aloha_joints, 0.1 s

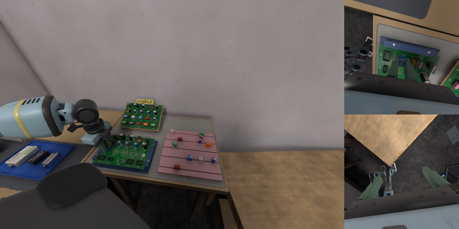R joints 131 80 -75 130 -69 110 -127, 341 -363 218, 0 0 -100, 0 -100 0, 110. L joints 105 101 -87 126 86 -81 139, 320 486 33, -1 1 -100, 92 40 0, 16. Torso joints 386. Base. Head 32 36. Camera 196 46 473, 69 43 -59, 53 -85 0
[1.827, 1.765, -1.511, 2.197, 1.494, -1.411, 2.426, 0.14, 2.295, 1.402, -1.301, 2.264, -1.210, 1.918, -2.210, 1.00, 0.386, 0.000, 0.000, 0.000, 0.559, 0.630]

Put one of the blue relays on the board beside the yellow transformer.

[1.826, 1.765, -1.513, 2.198, 1.492, -1.409, 2.427, 0.27, 2.295, 1.402, -1.300, 2.264, -1.210, 1.918, -2.210, 1.00, 0.386, 0.000, 0.000, 0.000, 0.557, 0.630]
